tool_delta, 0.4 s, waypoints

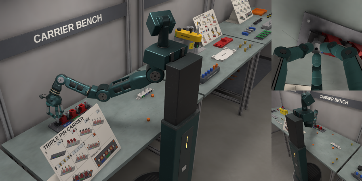R -506 1086 1498, 1 100 0, 77 -1 64, 14, tips 0 -16 153, 13 8 153, -13 8 153. Base. Camera 1174, -1 52 85, 100 1 0

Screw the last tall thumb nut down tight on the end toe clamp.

R501499504500501430500t500500500i500500499m499500500 B500500500
